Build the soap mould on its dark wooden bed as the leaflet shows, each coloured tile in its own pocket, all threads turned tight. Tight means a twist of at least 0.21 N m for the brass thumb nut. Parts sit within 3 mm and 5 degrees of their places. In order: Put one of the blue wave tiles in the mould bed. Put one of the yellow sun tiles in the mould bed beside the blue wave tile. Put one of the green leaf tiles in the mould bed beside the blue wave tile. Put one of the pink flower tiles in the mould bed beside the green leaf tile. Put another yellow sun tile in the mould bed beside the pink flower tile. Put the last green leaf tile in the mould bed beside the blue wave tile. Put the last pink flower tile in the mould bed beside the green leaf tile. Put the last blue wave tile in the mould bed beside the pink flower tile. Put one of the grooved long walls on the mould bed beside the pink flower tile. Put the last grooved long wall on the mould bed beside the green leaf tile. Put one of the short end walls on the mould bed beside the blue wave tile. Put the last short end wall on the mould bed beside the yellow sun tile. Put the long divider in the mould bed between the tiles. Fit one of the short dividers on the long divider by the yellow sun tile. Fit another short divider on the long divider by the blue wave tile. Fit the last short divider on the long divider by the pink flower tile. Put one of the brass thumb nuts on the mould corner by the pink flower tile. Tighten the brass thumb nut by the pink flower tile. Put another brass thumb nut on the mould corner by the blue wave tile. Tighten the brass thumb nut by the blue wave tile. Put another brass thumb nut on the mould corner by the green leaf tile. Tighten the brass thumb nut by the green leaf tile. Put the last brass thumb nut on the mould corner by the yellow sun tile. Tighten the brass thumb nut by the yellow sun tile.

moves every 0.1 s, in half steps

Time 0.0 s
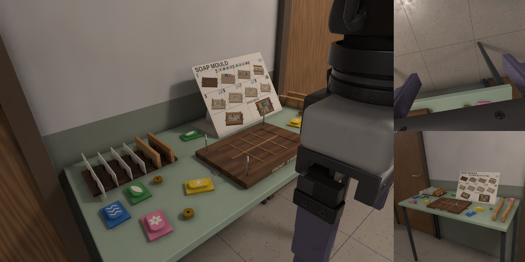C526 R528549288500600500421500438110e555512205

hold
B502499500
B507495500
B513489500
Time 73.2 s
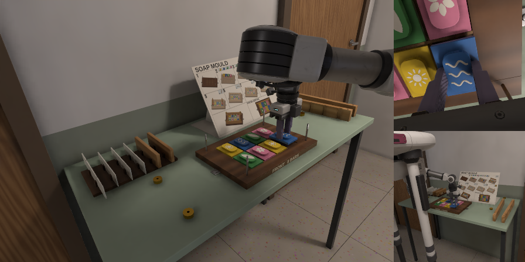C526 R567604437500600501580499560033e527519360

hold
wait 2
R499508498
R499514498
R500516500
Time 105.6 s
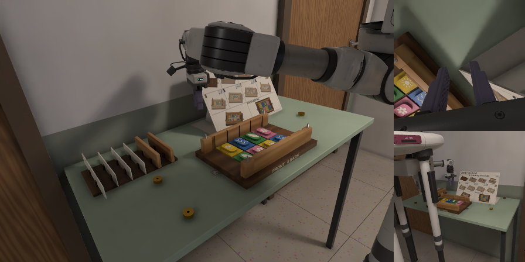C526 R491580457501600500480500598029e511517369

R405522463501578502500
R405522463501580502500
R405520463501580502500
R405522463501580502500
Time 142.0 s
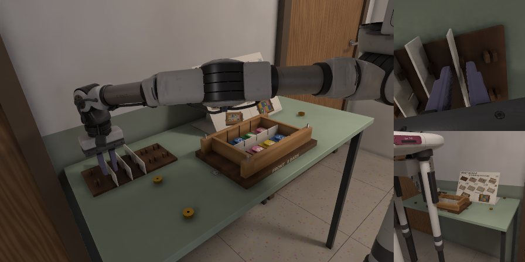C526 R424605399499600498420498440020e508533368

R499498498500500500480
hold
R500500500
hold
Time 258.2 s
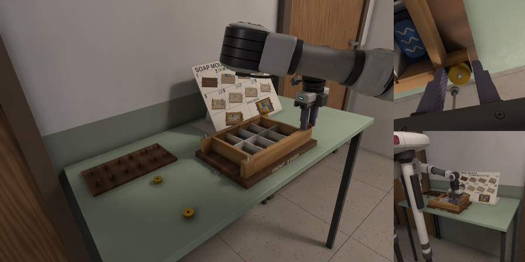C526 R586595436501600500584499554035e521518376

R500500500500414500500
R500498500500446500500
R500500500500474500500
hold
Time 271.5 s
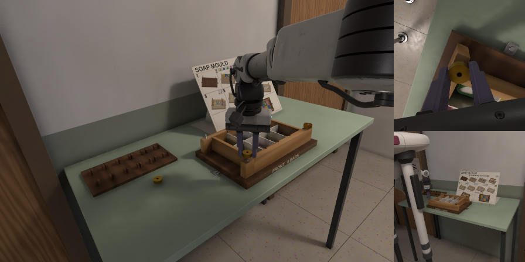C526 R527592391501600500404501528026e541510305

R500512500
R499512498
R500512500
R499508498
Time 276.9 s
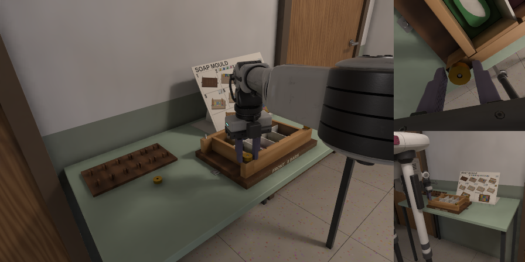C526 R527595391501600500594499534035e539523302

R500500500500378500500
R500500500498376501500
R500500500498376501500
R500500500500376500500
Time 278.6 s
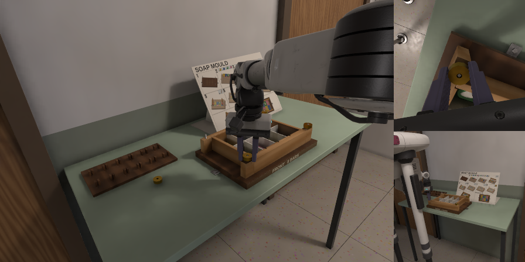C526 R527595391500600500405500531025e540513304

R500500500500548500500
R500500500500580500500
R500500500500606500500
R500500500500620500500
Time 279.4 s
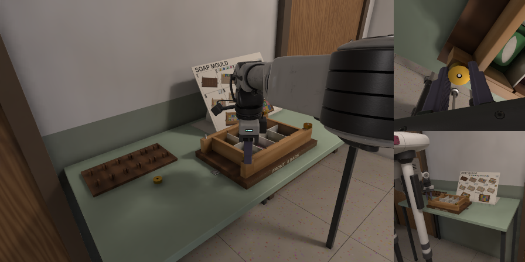C526 R527595391501600500527500596025e539520303

R500500500500624500500
R500500500500624500500
R500500500500622500500
R500500500500622500500
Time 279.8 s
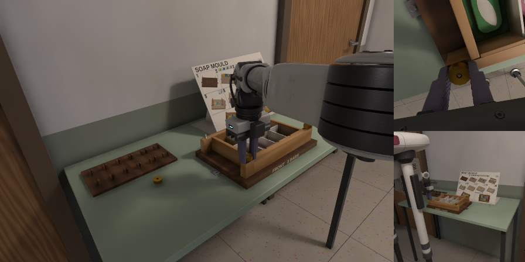C526 R527595391501600500592500539025e539523302

R500500500502624499500
R500500500502624499500
R500500500500624500500e498520496
R500500500500624500500
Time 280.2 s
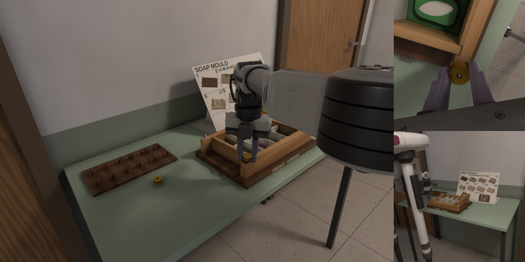C526 R527595391500600500588500452025e539526302

R500500500500624500500
R500500500500624500500
R500500500500624500500
R500500500500622500500
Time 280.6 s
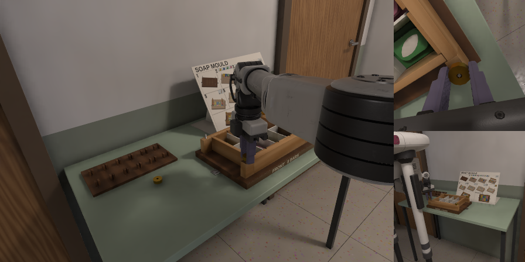C526 R527595391500600500518500402025e539528302

R502500499500622500500
R502500499502624499500
R502500499500624500500e501514497
R502500499500624500500
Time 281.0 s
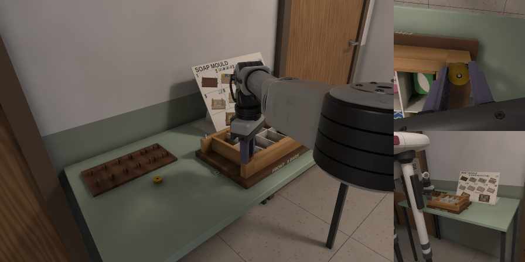C526 R527595391500600500434500425025e539530302

R502500499500616500510
R502500499500572500500
R502500499500516500500
R500500500500452500500
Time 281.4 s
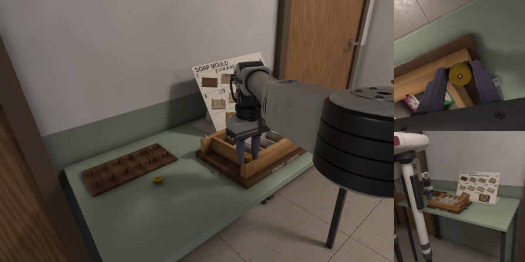C526 R527595391500600500412500453035e539531301

R497500499500404500500
R500500500500380500500
R500500500500376500500e500496500
R500500500500376500500
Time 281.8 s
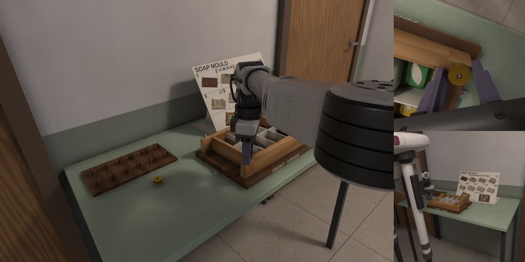C526 R527595391500600500466500406035e539529302

R500500500500376500500
R500500500500376500500
R500500500500378500500
R500500500502378499500e502498499
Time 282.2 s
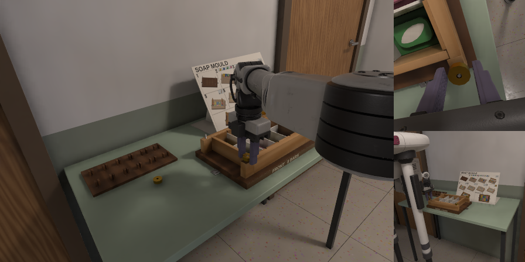C526 R527595391500600500561500421035e539527302

R500500500502376499500
R500500500500376500500
R500500500499376498500
R501500502500376500500
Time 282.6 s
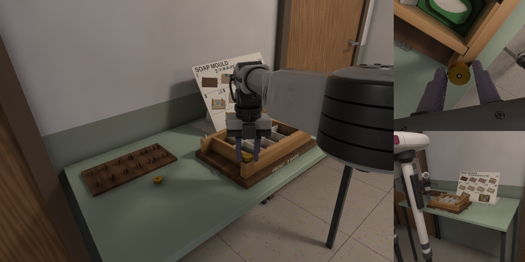C526 R527595391501600500599499488035e539525302

R500500500500376500500
R500500500500378500500
R500500500500376500500e501492502
R500500500500376500500
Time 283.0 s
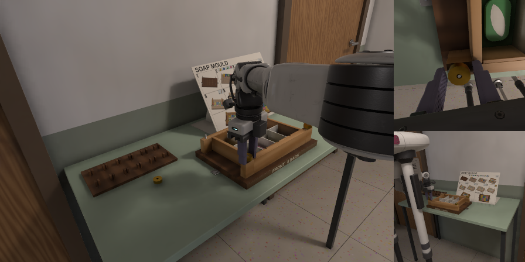C526 R527595391501600500563499578035e539523302

R500500500500376500500
R500500500500376500500
R500500500500378500500
R500500500499378498500
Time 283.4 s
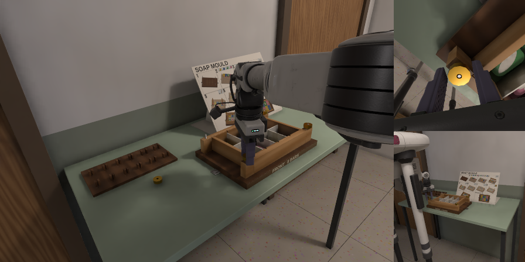C526 R527595391500600501490499600035e540519303

R500500500499376498500
R500500500500376500500e502488504
R500498500500382500478
R500498500500410500500
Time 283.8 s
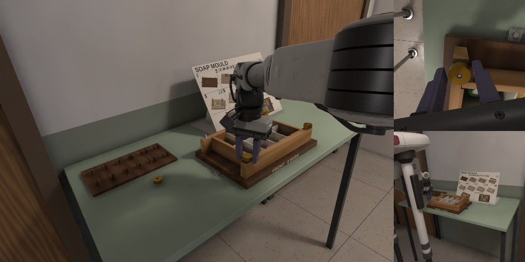C526 R527595391501600501412500548035e540516304

R500500500500442500500
R500502500500472500500
R500500500
hold
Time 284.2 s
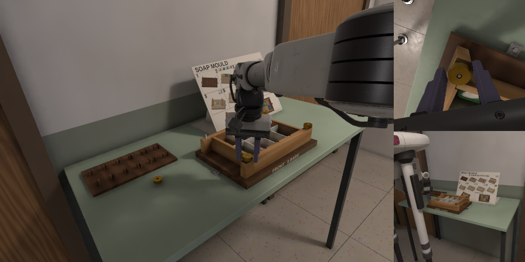C526 R527595391501600501405500531035e540514304

hold
hold
hold
R500500500500522500500
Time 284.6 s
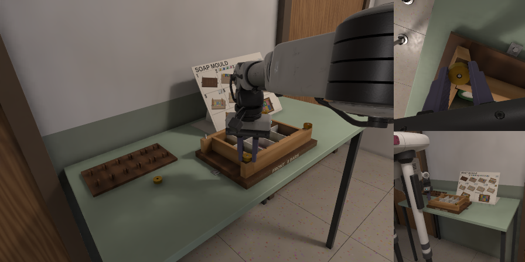C526 R527595391501600501405500531025e540514304

R500500500500548500500
R500500500500580500500
R500500500500606500500
R500500500500620500500
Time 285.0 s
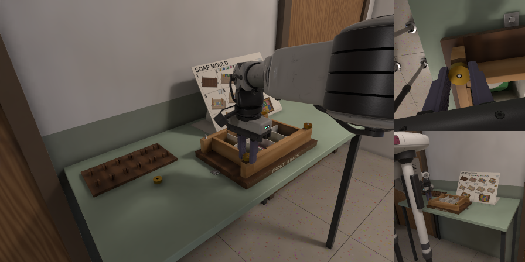C526 R527595391501600500434500575025e540516304

R500500500500624500500e497524495
R500500500500624500500
R500500500500624500500
R500500500500624500500
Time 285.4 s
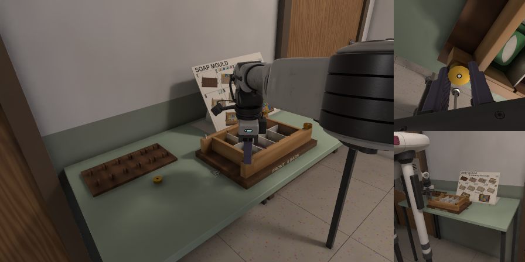C526 R527595391501600500529500596025e539521303

R500500500500624500500
R500500500502622499500
R500500500502622499500
R500500500502624499500
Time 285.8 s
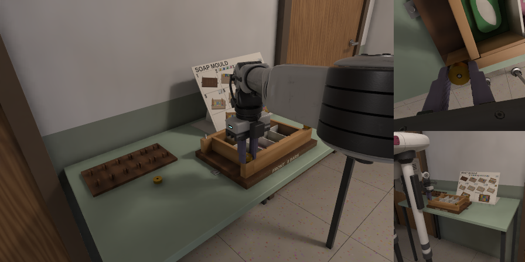C526 R527595391501600500593499538025e539523302

R500500500502624499500
R500500500502624499500
R500502500502624499500
R500502500502624499500
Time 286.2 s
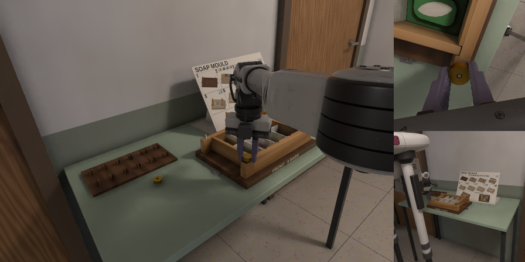C526 R527595391501600500587500451025e539526302

R500502500500622500500
R500502500500622500500
R500502500500624500500
R500502500500624500500e499516498
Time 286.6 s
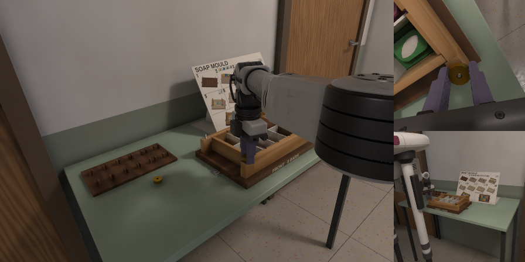C526 R527595391501600500516500401025e539528302

R500502500500624500500
R500502500500624500500
R500502500502624499500
R500502500502624499500
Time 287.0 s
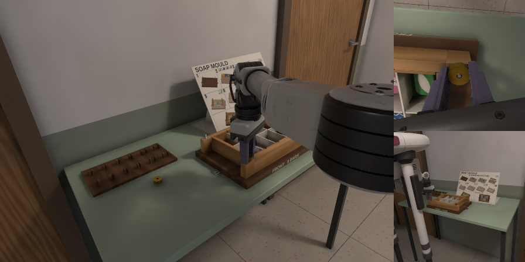C526 R527595391501600500433501426025e539530302

R500502500500614500510
R500502500500572500500
R500502500500518500500
R500502500500452500500
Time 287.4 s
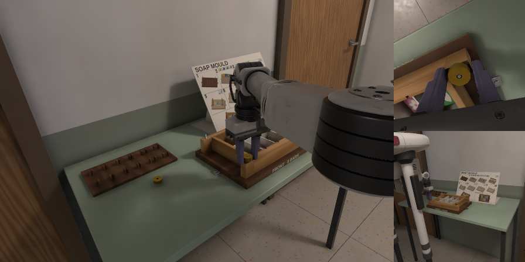C526 R527596391501600500411500455035e538531302

R500500500500404500500
R502498499500380500500e501500497
R500500500500376500500
R500500500500376500500
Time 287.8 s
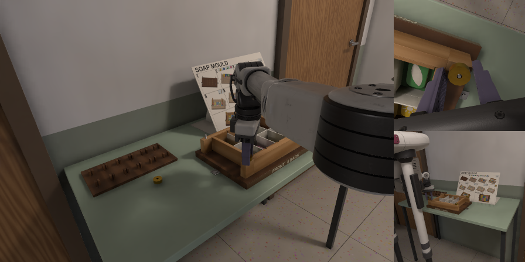C526 R527596391501600500475500403035e538530302

R500500500500376500500
R500500500500376500500
R500500500500376500500
R500500500500376500500
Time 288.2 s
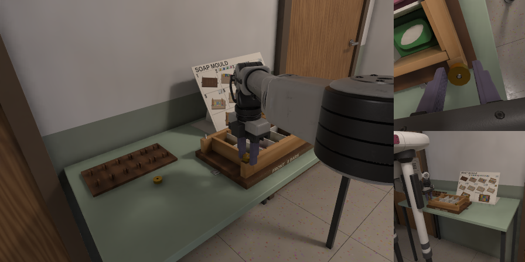C526 R527596391501600500551500414035e539528302

R500500500500376500500
R500500500500378500500
R500500500500378500500
R500500500500376500500
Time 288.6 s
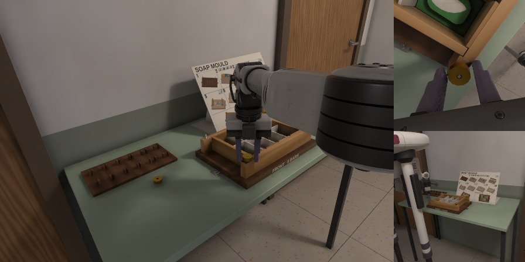C526 R527596391501600500600499497035e539525302

R500500500500376500500e502496499
R500500500500376500500
R500500500500376500500
R500500500500376500500
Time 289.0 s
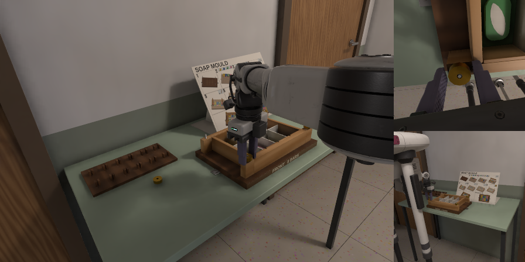C526 R527596391501600500565499576035e539523302

R500500500500378500500
R500498500500378500500
R500500500500376500500
R500500500500376500500e502488504
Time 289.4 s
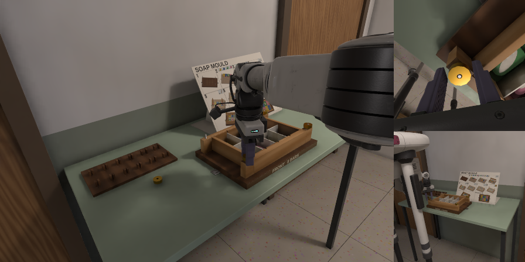C526 R527596391501600501492500600035e539519303

R500500500500376500500
R501500502500376500500
R500500500500382500478
R500500500499410498500
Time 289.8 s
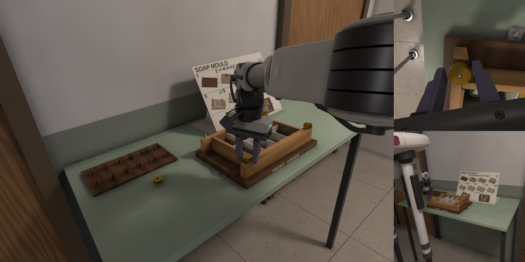C526 R527596391500600500413500550035e540516304

R500500500499442498500e498500501
R500500500500472500500
hold
hold
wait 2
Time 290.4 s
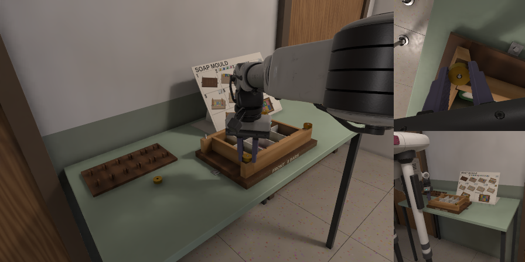C526 R527596391501600500406501533025e540516304

R500500500500522500500
R500500500500548500500
R500500500500580500500
R500500500500606500500
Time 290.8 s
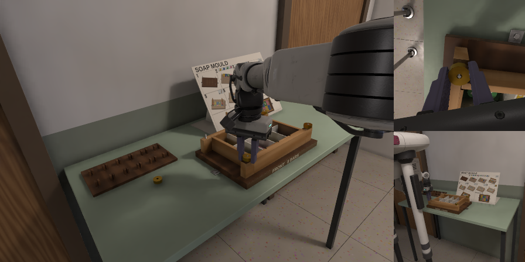C526 R527596391501600500421501561025e540517304

R500500500500620500500
R500500500500624500500
R500500500500624500500
R500500500502624499500
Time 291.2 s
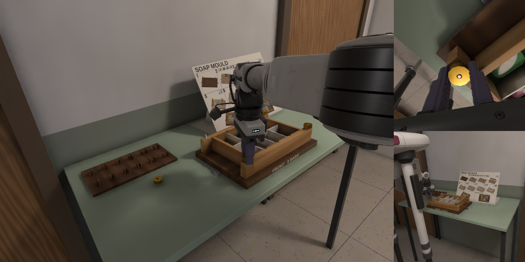C526 R527596391501600500497500600025e539520303

R500500500502624499500
R500500500502624499500
R500500500502624499500
R500500500502622499500
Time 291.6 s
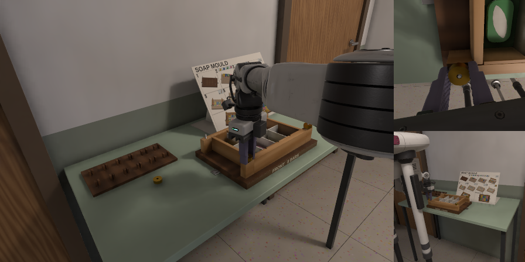C526 R527596391501600500577500564025e539523303

R500500500502622499500e501522493
R500500500502624499500
R500500500502624499500
R500500500502624499500
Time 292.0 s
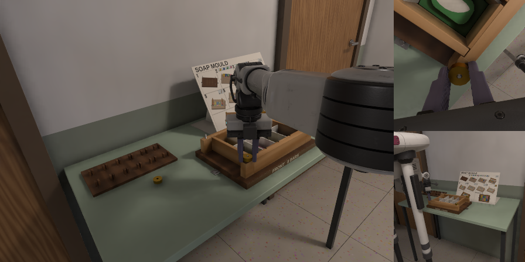C526 R527596391500600500598500481025e539526302

R500500500502624499500
R500500500502624499500
R500500500500622500500
R500500500500622500500
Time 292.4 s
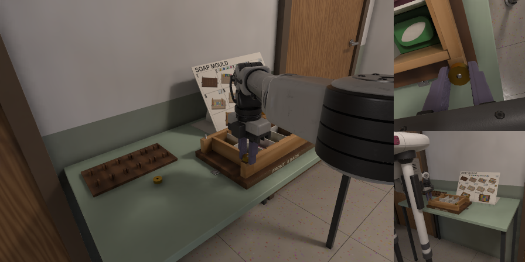C526 R527596391501600500546500411025e539528302

R500500500500624500500
R500500500500624500500
R500500500500624500500
R500500500500624500500
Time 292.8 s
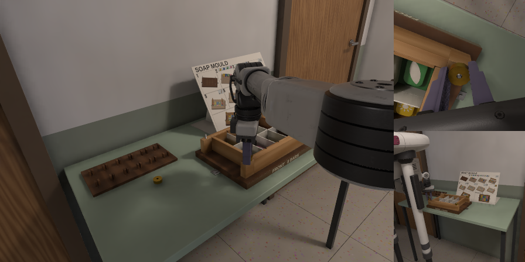C526 R527596391501600500460500408025e539529302

R500500500500624500500e500516496
R500500500500616500510
R500500500500572500500
R500500500500518500500
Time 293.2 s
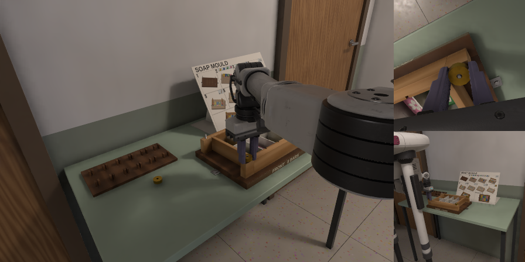C526 R527596391501600500409500458025e538532302

R500500500500456500500
R500500500500410500500
R500500500500388500500
R500500500500384500500
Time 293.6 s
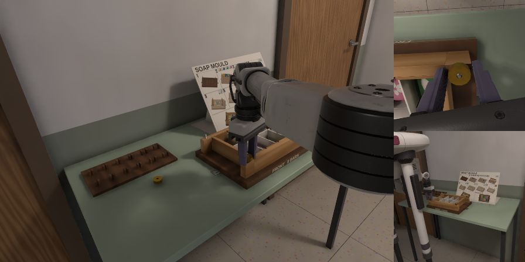C526 R527596391501600500440500420035e538530302

R500500500500384500500
R500500500500386500500e500502500
R500500500500386500500
R500500500500384500500
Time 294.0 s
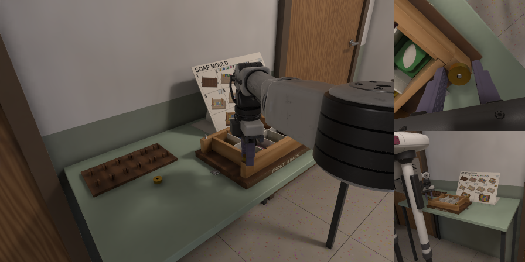C526 R527596391501600500508500400035e538529302

R500500500500384500500
R500500500500386500500
R500500500500386500500
R500500500500384500500
